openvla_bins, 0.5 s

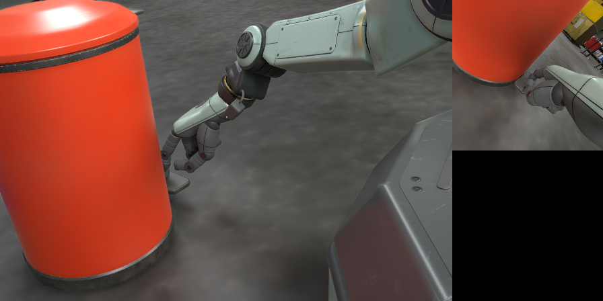R -40 44 828, 9 88 47, -90 -13 42, 0, tips 42 93 114, 37 132 145, 7 48 77, -13 45 71. Camera 475, -10 -88 -47

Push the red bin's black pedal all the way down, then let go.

137 145 133 128 128 128 0 128 128 128 128 129 128 128 128 128 128 128 128
